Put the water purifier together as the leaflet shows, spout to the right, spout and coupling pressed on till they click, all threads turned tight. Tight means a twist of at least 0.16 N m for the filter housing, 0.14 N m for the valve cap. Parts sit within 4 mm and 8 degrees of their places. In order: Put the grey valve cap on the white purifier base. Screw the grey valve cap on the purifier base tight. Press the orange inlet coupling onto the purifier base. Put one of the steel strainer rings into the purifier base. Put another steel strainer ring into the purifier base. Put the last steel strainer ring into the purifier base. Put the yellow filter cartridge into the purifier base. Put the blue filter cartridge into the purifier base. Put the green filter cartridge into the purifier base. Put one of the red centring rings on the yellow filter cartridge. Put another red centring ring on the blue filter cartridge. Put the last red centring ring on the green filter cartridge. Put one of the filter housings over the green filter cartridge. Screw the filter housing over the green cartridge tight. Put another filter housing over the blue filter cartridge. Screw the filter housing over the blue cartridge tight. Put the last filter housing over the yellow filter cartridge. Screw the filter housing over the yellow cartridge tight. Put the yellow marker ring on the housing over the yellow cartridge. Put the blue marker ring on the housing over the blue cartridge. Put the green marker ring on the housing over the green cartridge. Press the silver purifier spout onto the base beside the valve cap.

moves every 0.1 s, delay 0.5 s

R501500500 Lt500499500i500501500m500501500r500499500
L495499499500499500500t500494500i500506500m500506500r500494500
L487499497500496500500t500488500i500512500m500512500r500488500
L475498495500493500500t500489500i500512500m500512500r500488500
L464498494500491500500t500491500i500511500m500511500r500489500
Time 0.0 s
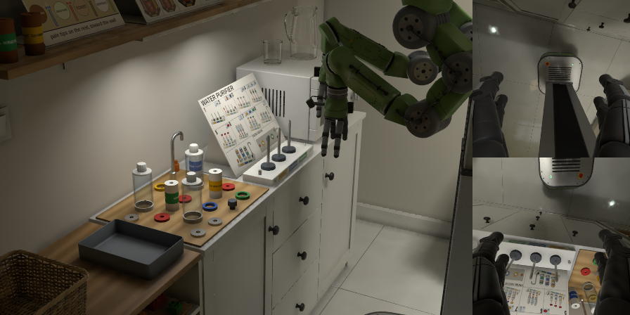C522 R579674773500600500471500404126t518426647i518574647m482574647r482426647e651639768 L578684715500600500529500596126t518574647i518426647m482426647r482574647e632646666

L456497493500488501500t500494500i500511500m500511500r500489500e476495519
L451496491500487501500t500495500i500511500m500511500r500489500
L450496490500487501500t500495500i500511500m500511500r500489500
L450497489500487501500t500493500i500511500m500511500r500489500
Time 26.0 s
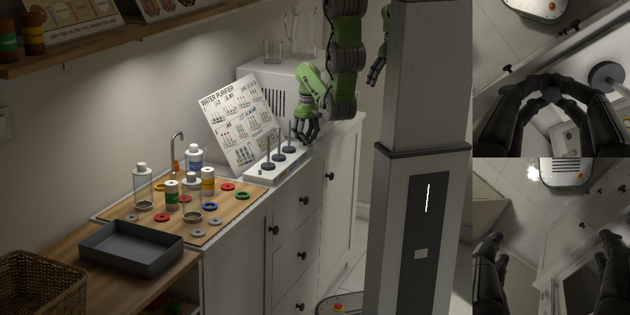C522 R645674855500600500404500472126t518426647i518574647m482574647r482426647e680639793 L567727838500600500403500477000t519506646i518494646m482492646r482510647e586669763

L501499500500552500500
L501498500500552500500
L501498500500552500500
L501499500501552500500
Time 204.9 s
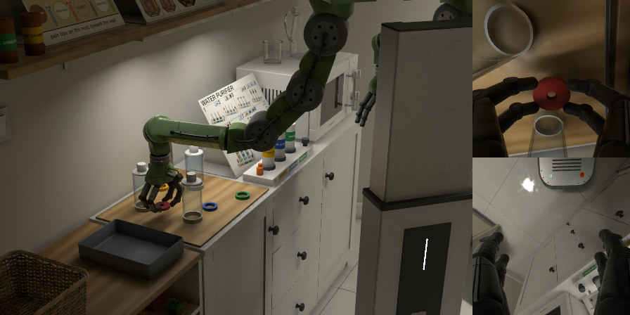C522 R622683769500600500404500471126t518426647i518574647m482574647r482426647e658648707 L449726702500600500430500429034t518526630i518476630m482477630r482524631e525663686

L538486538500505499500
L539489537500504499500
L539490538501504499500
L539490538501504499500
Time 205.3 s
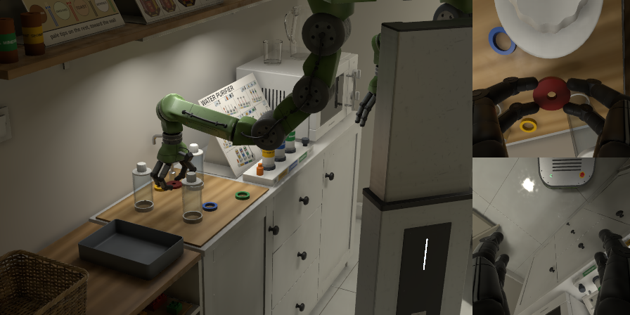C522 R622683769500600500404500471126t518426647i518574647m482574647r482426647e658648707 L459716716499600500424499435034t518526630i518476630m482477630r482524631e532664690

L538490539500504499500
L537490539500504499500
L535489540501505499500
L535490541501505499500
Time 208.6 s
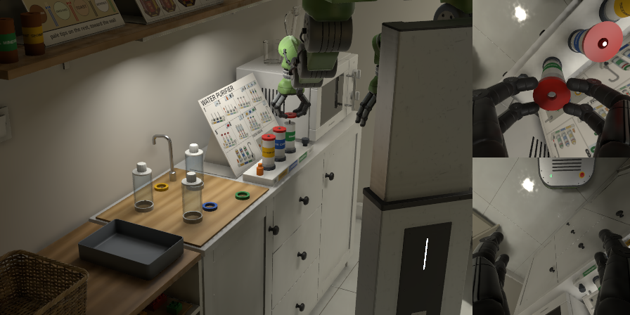C522 R622683769500600500404500471126t518426647i518574647m482574647r482426647e658648707 L551700824500600500404500471034t518526630i518476630m482477630r482524631e558637747

L500504498
L500508498
L500509498
L500508499
L500508498
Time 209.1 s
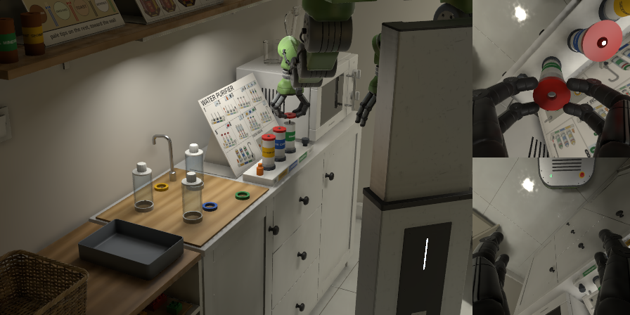C522 R622683769500600500404500471126t518426647i518574647m482574647r482426647e658648707 L550700825500600500404500471034t518526630i518476630m482477630r482524631e558637747

L500506498
L500503498
hold
hold
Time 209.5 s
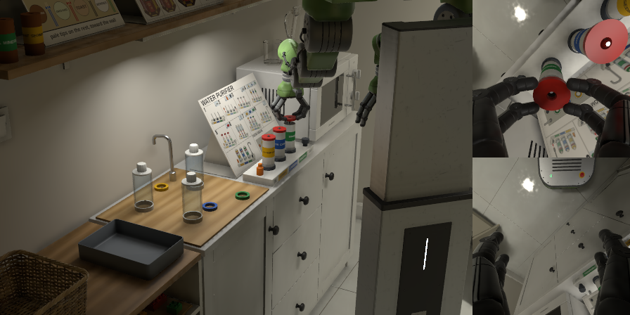C522 R622683769500600500404500471126t518426647i518574647m482574647r482426647e658648707 L550704824500600500404500471034t518526630i518476630m482477630r482524631e558637748

Lt500494498i500509497m500510496r500491497
Lt500498499i500503499m500503499r500497499
Lt500501500i500499500m500499500r500501500
Lt500502500
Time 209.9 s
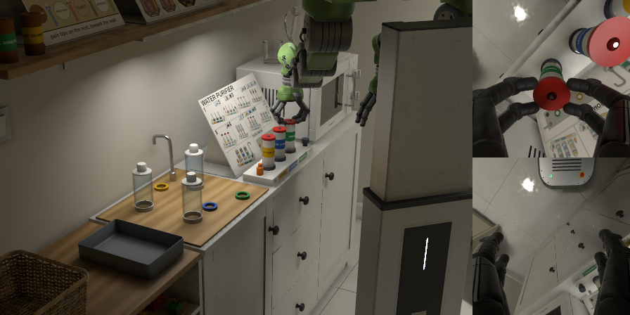C522 R622683769500600500404500471126t518426647i518574647m482574647r482426647e658648707 L550706824500600500404500471034t518526630i518476631m482477630r482524631e558638747

Lt500503500i500498500m500498500r500502500
Lt500503500i500497500m500497500r500503500
Lt500505500i500493500m500493500r500506500
Li500494500
Lt500502500i500496500
hold
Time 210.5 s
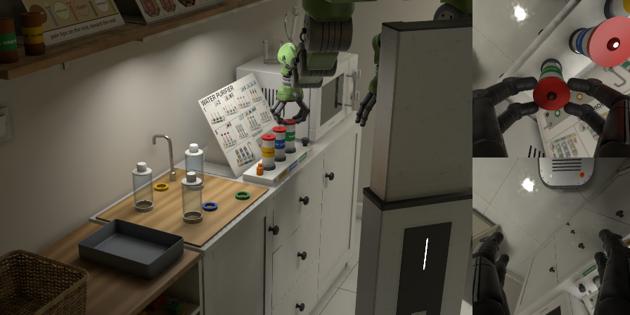C522 R622683769500600500404500471126t518426647i518574647m482574647r482426647e658648707 L550706824500600500404500471037t518527630i518475631m482475630r482526631e558638747

hold
L500495499
L500491499
L500490499
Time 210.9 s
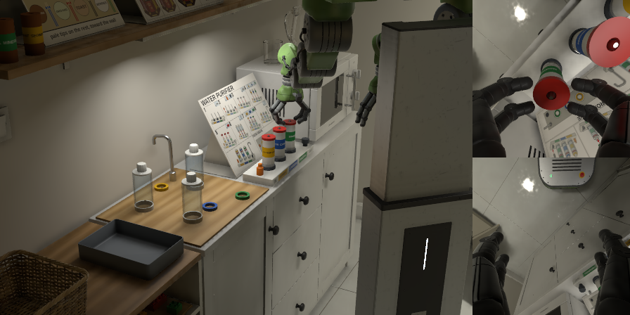C522 R622683769500600500404500471126t518426647i518574647m482574647r482426647e658648707 L550706824500600500404500471048t518532630i518468631m482469630r482531631e558638747

L500492498
L500495498
hold
hold
hold
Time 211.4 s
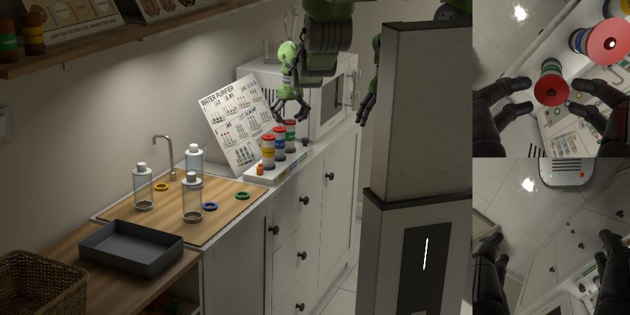C522 R622683769500600500404500471126t518426647i518574647m482574647r482426647e658648707 L550703824500600500404500471048t518532630i518468631m482469630r482532631e558638747

Lt500501502i500499501m500498502r500502501
Lt500509510i500490510m500489510r500511510
Lt500524516i500474516m500474516r500526516
Lt500534514i500468514m500469514r500531514
Lt500528506i500474506m500474506r500526506
Lt500517500i500482500m500482500r500517500
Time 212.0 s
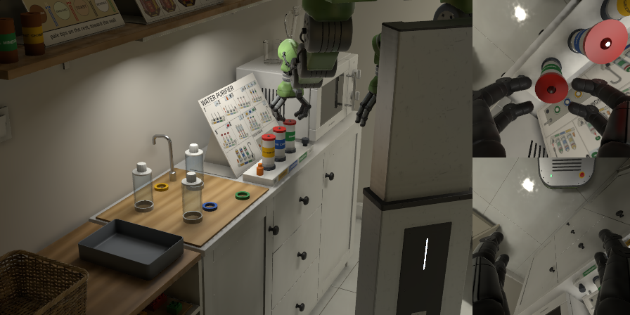C522 R622683769500600500404500471126t518426647i518574647m482574647r482426647e658648707 L550702824500600500404500471048t518532631i518468631m482468631r482532631e558638747

Lt500508499i500491499m500491499r500509499
Lt500504499
hold
L499494498500498500500t500490500i500506500m500507500r500493500
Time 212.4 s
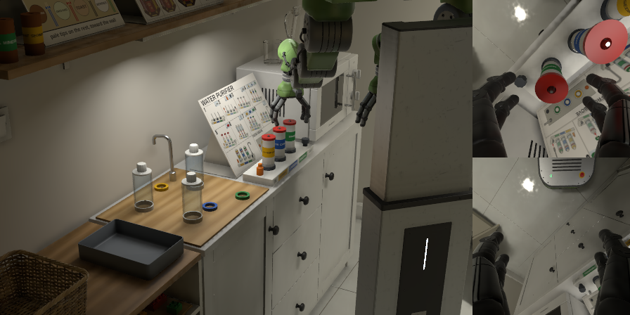C522 R622683769500600500404500471126t518426647i518574647m482574647r482426647e658648707 L550702824500600500404500471120t519568648i518432647m482432647r482568648e558638747

L496485495500495500500t500487500i500512500m500512500r500488500
L488478490500492500500t500489500i500512500m500512500r500489500
L479475482500489500500t500493500i500511500m500511500r500489500
L470479474500488500500t500495500i500511500m500512500r500489500
L462488468500488500500t500495500i500511500m500512500r500489500
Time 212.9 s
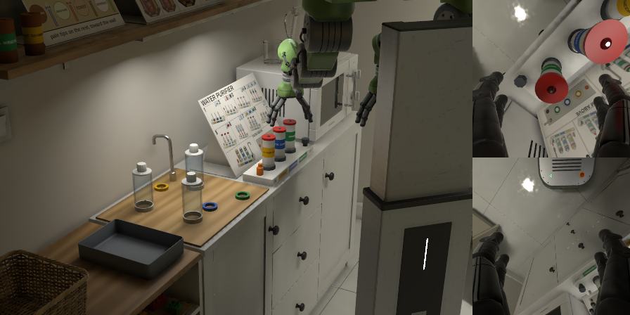C522 R622683769500600500404500471126t518426647i518574647m482574647r482426647e658648707 L550702824500600500405500470126t519571647i518427647m482428647r482572647e557638747

L457495465499488500500t500495500i500511500m500512500r500489500
L456499464499488500500t500494500i500511500m500512500r500489500
L456500465499489500500t500493500i500512500m500511500r500489500
L457499465499489500500t500492500i500505500m500505500r500496500
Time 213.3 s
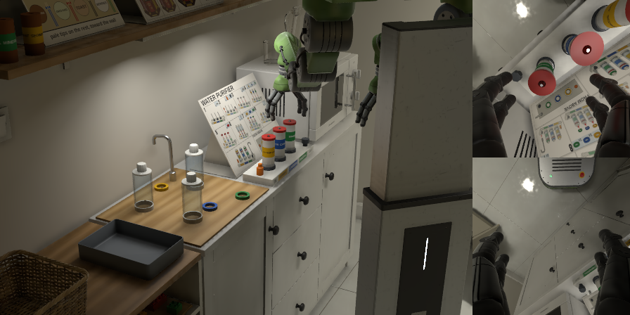C522 R622683769500600500404500471126t518426647i518574647m482574647r482426647e658648707 L542692818500600501410501456099t519558647i518443647m482444647r482557647e554643741

L457498464499489501500t500491500i500505500m500504500r500495500
L457498464499488501500t500491500i500503500r500496500
L457498464499488500500t500502500m500503500r500497500
L457498464499489500500t500496499i500512498m500511498r500488498
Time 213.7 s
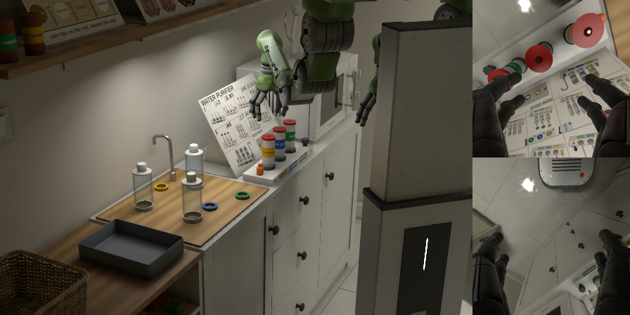C522 R622683769500600500404500471126t518426647i518574647m482574647r482426647e658648707 L526691804500600501418501443081t519552647i518455647m482457647r482545647e547649731

L457498464499489500500i500501500m500501500r500499500
L457498465499489500500t500493499i500506499m500506499r500494499
L458498465499489501500t500498501i500495501m500495501r500505501
L459499464499489501500t500499500
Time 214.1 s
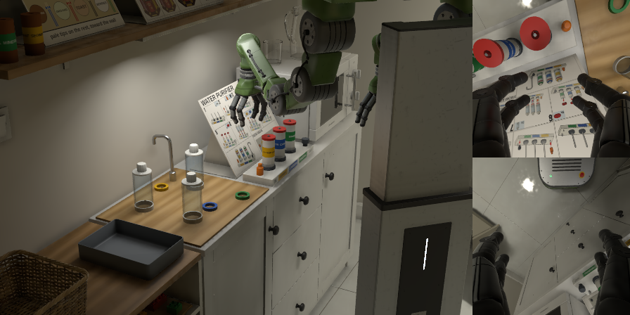C522 R622683769500600500404500471126t518426647i518574647m482574647r482426647e658648707 L506690787500600501431501428065t519542647i518461647m482462647r482539647e540652722

Re500501501 L460498465499489501500e484494487
L462497467500490500500
L468497472500492500500
L477499479499494501500
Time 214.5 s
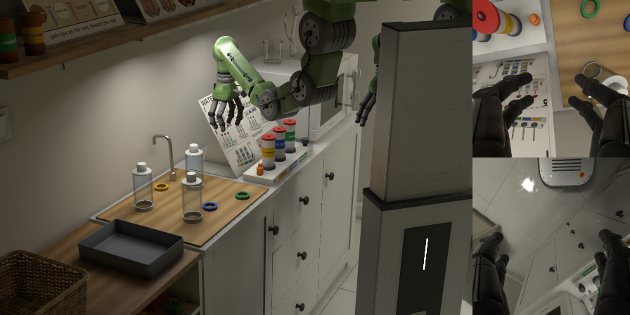C522 R622683769500600500404500471126t518426647i518574647m482574647r482426647e658648707 L487690772500600501443501418055t519537646i518467646m482467646r482534646e533653715

L487498488500496501500
hold
hold
L502499499
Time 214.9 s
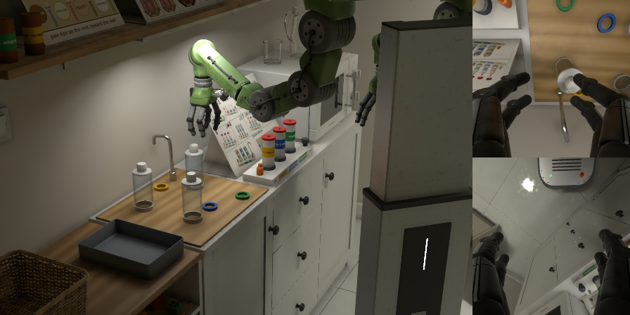C522 R622683769500600500404500472126t518426647i518574647m482574647r482426647e658648707 L471689758501600501456501410059t519537646i518462647m482463647r482538647e526651710

hold
L501499499
hold
L502499500
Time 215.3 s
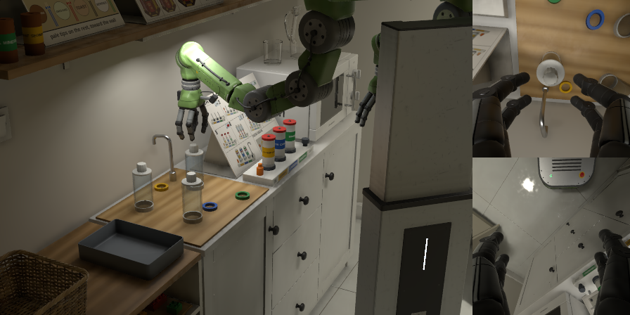C522 R622683769500600500404500471126t518426647i518574647m482574647r482426647e658648707 L467689755500600501459501409059t519537646i518462647m482463647r482538647e525650709

hold
L502498500
hold
hold
L501506499
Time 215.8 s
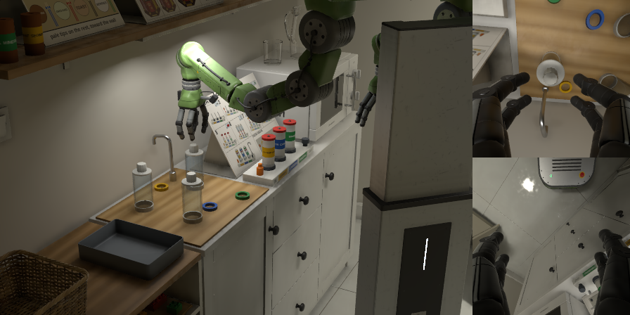C522 R622683769500600500404500471126t518426647i518574647m482574647r482426647e658648707 L468689755500600501459501409059t519537646i518462647m482463647r482538647e525650709

L501514499
L502520499
L502524499
L501526499
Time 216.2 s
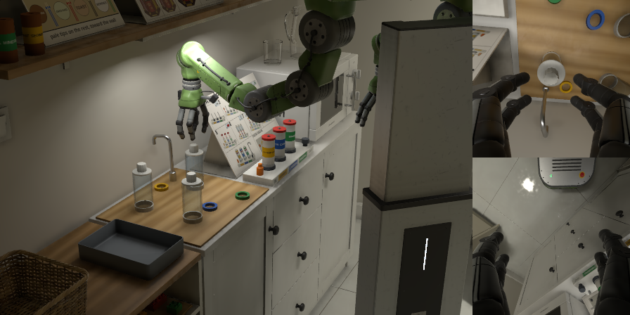C522 R622683769500600500404500471126t518426647i518574647m482574647r482426647e658648707 L468689755500600501459501409059t519537646i518462647m482463647r482538647e525650709

L501525499t500498501i500503500m500503500r500497500
L501519499500500501500t500495501i500505500m500505500r500495500
L501514499t500495500i500505500m500505500r500495500
L502507499t500495500i500505500m500505500r500495500
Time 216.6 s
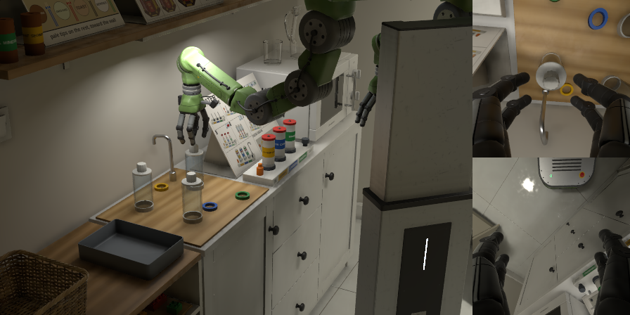C522 R622683769500600500404500471126t518426647i518574647m482574647r482426647e658648707 L468698755500600500459500409059t519537646i518462647m482463647r482538647e526654708

Lt500494500i500506500m500505500r500494500
Lt500495500m500505500r500494500
L501499499t500499499i500502499m500502499r500498499
Lt500494498i500510498m500510498r500491498
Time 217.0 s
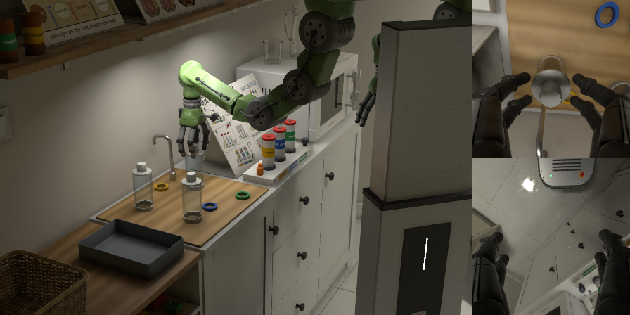C522 R622683769500600500404500471126t518426647i518574647m482574647r482426647e658648707 L468707755500600500459500409051t519533647i518466647m482466647r482534647e527657707

L501498500t500488496i500518495m500517495r500483495
L501492500t500485496i500522494m500522494r500478494
L501485499r500479494
L501482499
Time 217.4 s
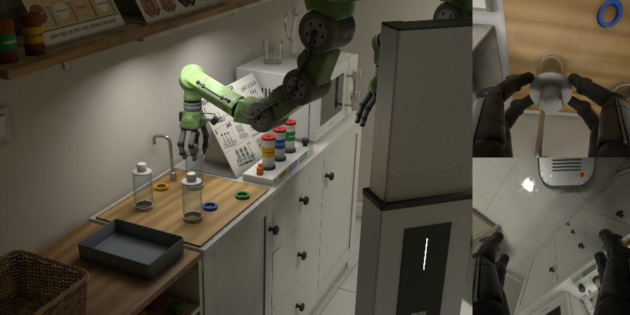C522 R622683769500600500404500471126t518426647i518574647m482574647r482426647e658648707 L468707755500600500459500409045t519530646i518469647m482469647r482531647e527657707

L501483499
L501489500
hold
hold
hold
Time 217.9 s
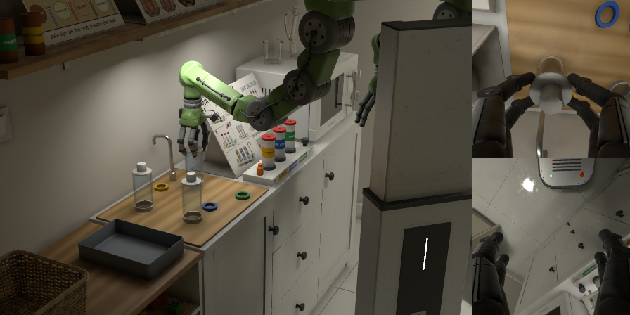C522 R622683769500600500404500471126t518426647i518574647m482574647r482426647e658648707 L468702755499600500459500409042t519529646i518470646m482470646r482529646e527656707

L509494502500498500500
L518488505500496500500
L529483508500494500500
L538478511500493500500
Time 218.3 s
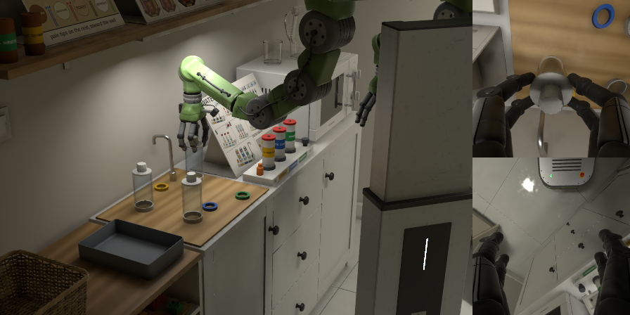C522 R622683769500600500404500471126t518426647i518574647m482574647r482426647e658648707 L468700755500600500459500409042t519529646i518470646m482470646r482529646e527655708

L543475513500491500500
L544474515500490499500
L544474516499490499500
L544474516499491499500
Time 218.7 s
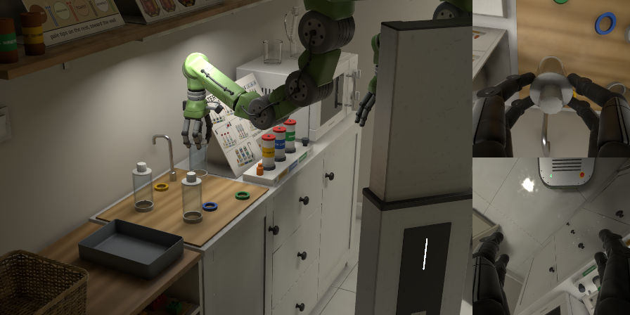C522 R622683769500600500404500471126t518426647i518574647m482574647r482426647e658648707 L474696757500600500464500407042t519529646i518471646m482470646r482529646e530656708

L543472517500490499500
L541471520500490499500
L539470523500490499500
L537471526500490499500
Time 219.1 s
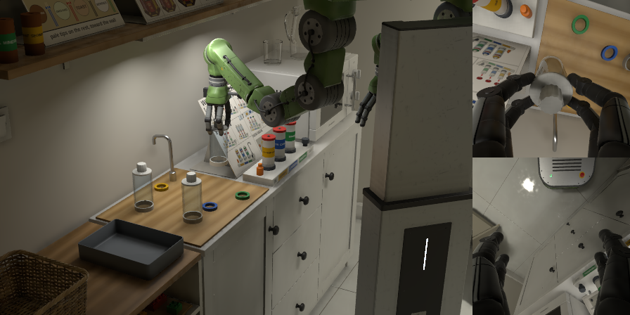C522 R622683769500600500404500471126t518426647i518574647m482574647r482426647e658648707 L495684765499600500479500402042t519529646i518471646m482470646r482529646e538652709

L535474530500489499500
L534479533500489499500
L534486537500489500500
L534493539501489500500
